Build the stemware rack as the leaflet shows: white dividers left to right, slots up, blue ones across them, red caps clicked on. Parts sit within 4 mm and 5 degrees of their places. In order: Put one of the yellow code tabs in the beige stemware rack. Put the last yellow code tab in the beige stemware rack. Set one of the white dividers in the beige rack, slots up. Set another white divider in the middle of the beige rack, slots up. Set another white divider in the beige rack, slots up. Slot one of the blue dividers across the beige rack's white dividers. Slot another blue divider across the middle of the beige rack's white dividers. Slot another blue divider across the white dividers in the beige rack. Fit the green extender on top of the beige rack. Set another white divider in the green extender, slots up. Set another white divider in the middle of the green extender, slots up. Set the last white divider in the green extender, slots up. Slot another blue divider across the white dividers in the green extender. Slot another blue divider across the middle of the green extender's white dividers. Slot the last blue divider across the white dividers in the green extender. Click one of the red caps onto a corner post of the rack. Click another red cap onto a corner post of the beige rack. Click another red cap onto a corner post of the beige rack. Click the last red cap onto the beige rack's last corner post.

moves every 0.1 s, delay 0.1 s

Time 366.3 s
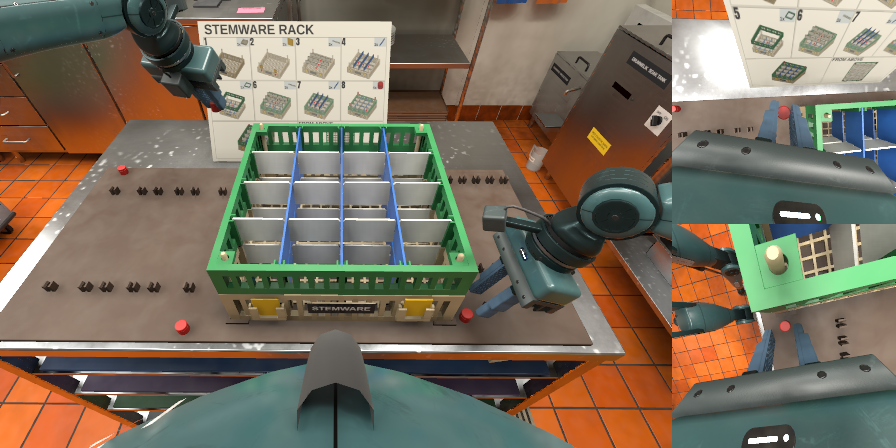C548 R556611311466594500500500600028e631537267 L448579395512587548597501474016e409523301 E500548

L537502494
L521507496e511497504
L509511498e505500502
L502507500
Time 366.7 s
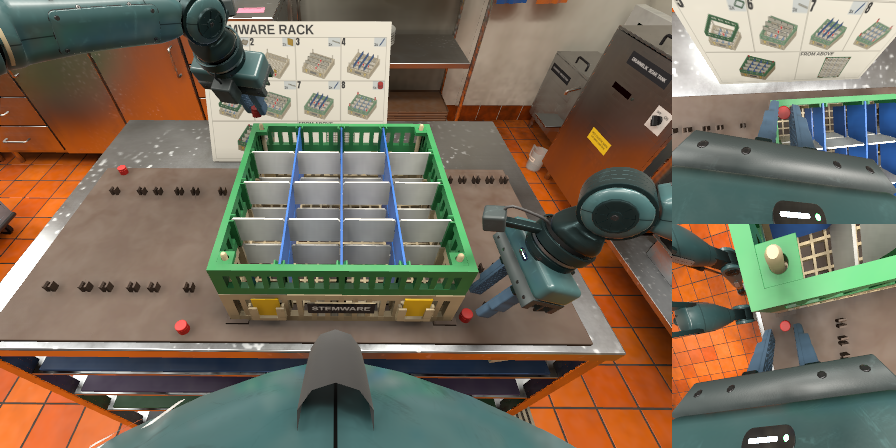C548 R556611311466594500500500600028e631537267 L465580393512587548597501474016e416521304 E500548

L500503500
hold
hold
L500503500
L499506500
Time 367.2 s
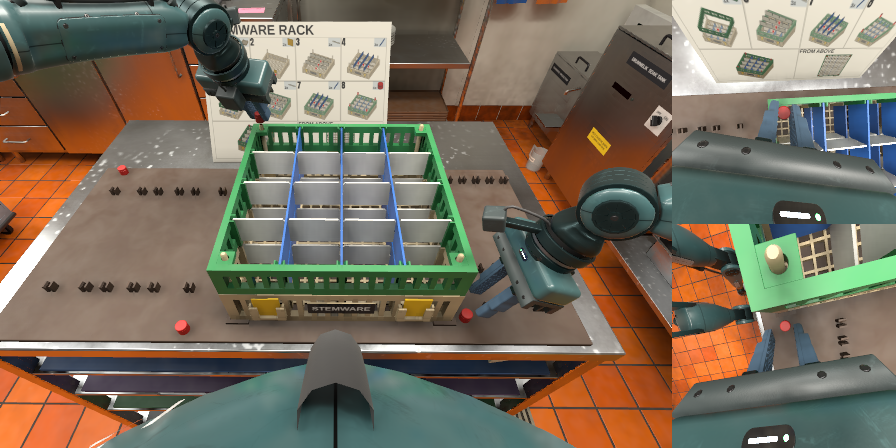C548 R556611311466594500500500600028e631537267 L466582392512587548597501474016e417522305 E500548

L500508501
L500508500
L500508500
L500507500
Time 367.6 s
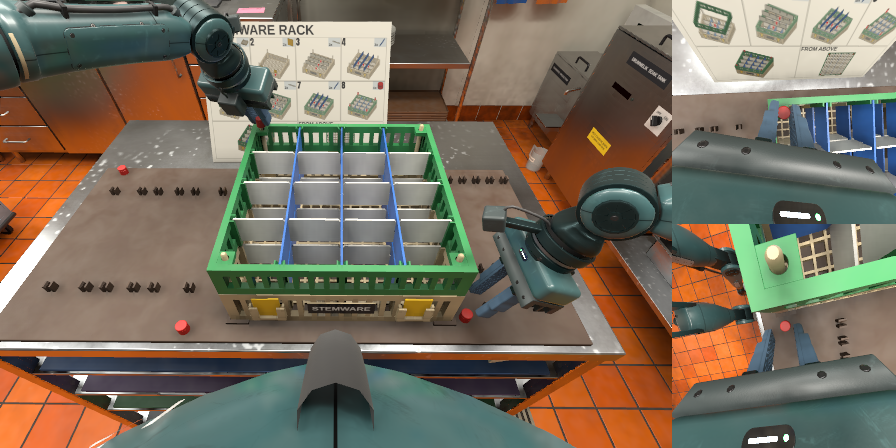C548 R556611311466594500500500600028e631537267 L466585393512587548597501474016e417524305 E500548

L500507500
L500508500
L500509500
hold
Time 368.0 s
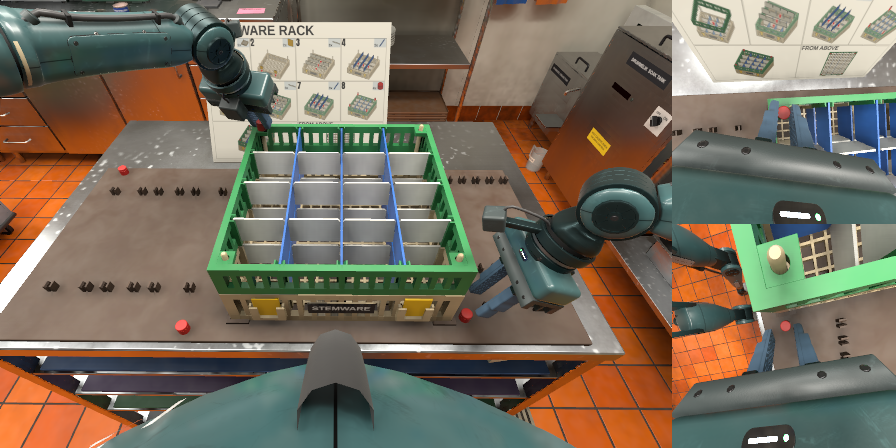C548 R556611311466594500500500600028e631538268 L465587393513586549597501474016e417525306 E500548

L500506500
L500504500
L500502500
L500499500
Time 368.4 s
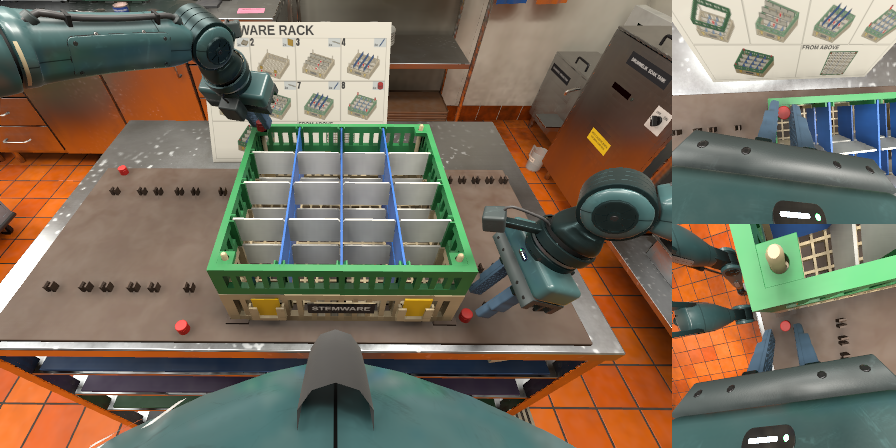C548 R556611311466594500500500600028e631537268 L465587393513586549597501474016e417525305 E500548

hold
hold
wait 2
L500499500500500500512
hold
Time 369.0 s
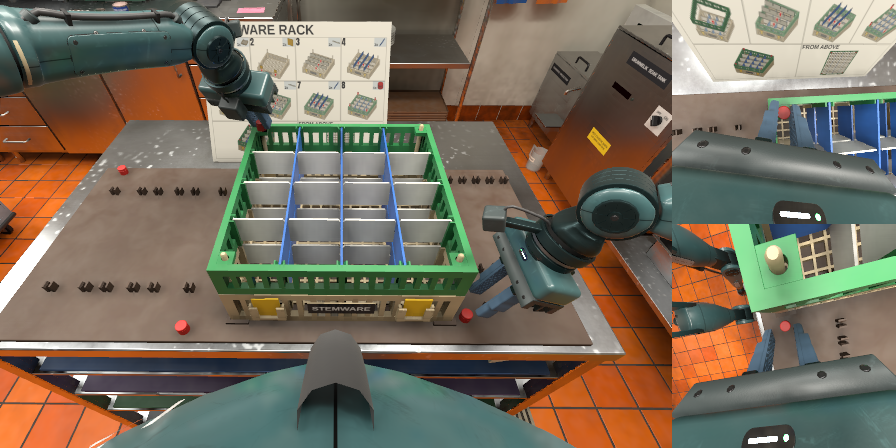C548 R556611311466594500500500600028e631537267 L465587393512587548597501474016e417525305 E500548

hold
hold
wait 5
L500500499
hold
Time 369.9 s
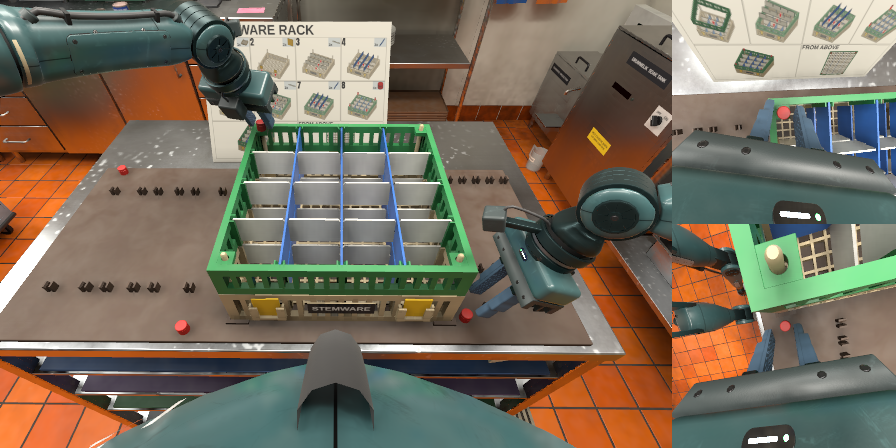C548 R556611311466594500500500600028e631537267 L465587393512587548597501474028e417525305 E500548

hold
hold
R499506500
R498512500
R497518500
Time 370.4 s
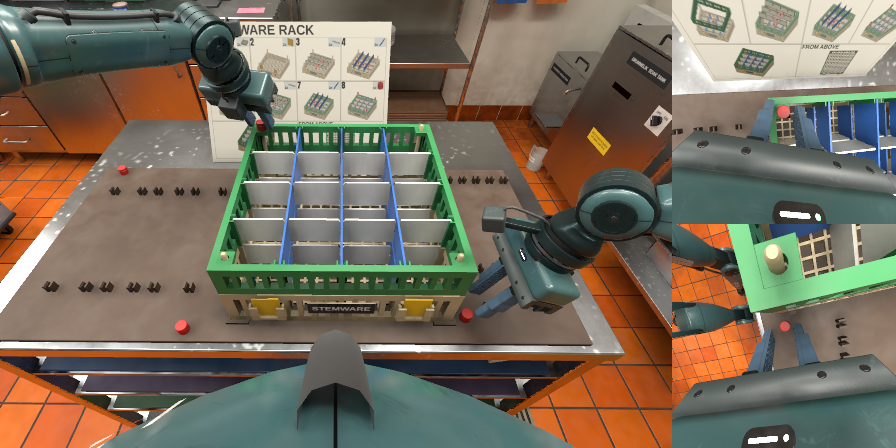C548 R556612311466594500500500600028e631538268 L465587392512587548597501474028e416525305 E500548

R496522500
R496520500e496503509
R497514500
R499507500
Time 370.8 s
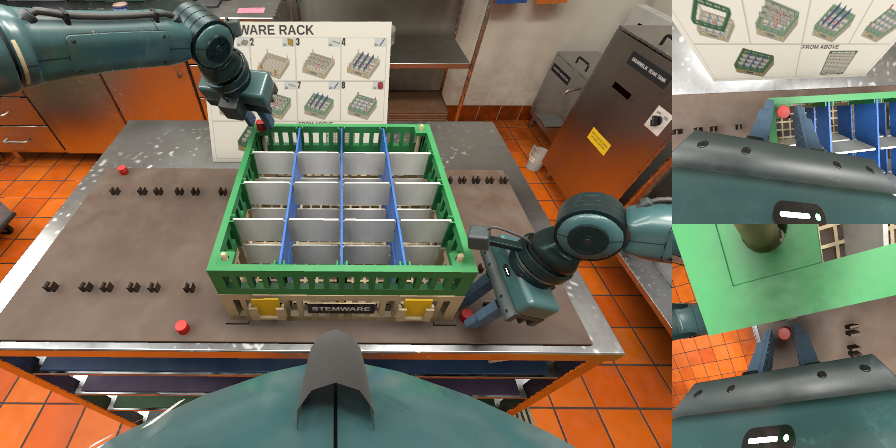C548 R554621311466594500500500600028e629540271 L465587392512587548597501474028e416525305 E500548

hold
hold
R500500500500500500472
hold
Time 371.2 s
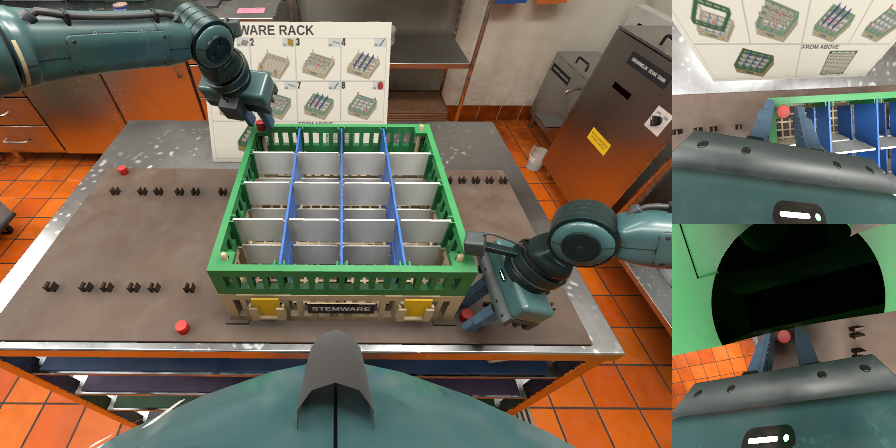C548 R554623311466594500500500600028e629540272 L465587392512587548597501474028e417525305 E500548

hold
hold
hold
hold
R501492500 L500493500
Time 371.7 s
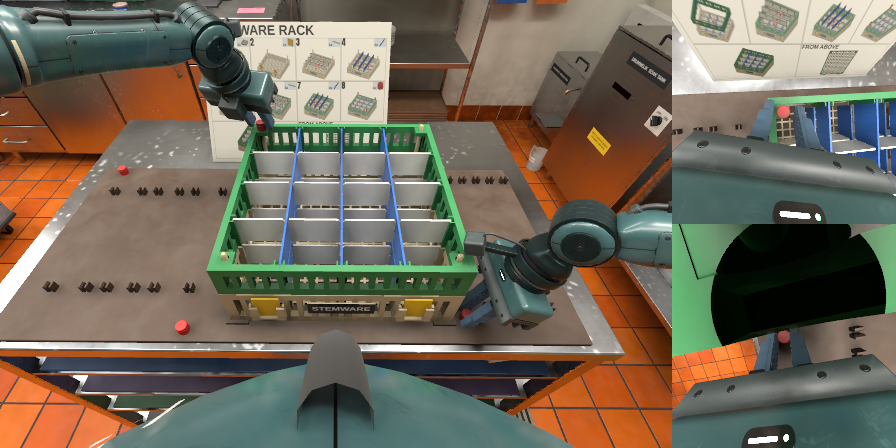C548 R554623311466594500500500600017e629541272 L465587392512587548597501474028e417525305 E500548

R503482500 L499486499
R505467500 L497482491499500500500
R504453500 L495483481497500501500
R502444500 L491491466494500502500e482484487
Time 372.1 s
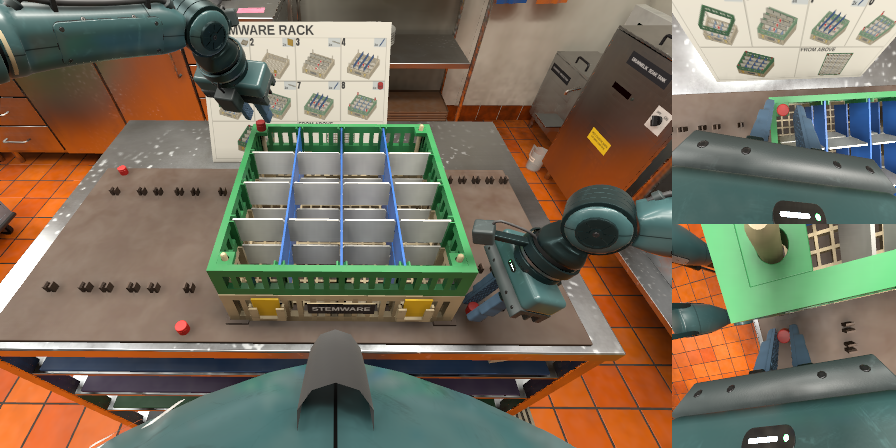C548 R555612311466594500501500600017e631537267 L465581389512587547597501474028e413521303 E500548

R500442502e503484492 L487501453492500502500e475486483
R498445510500502500500e498482501 L485507446491500502500e471490480
R496451522500504500500 L484508442490500503500e472492479
R494466539499507500500 L484508441489500503500e473494478
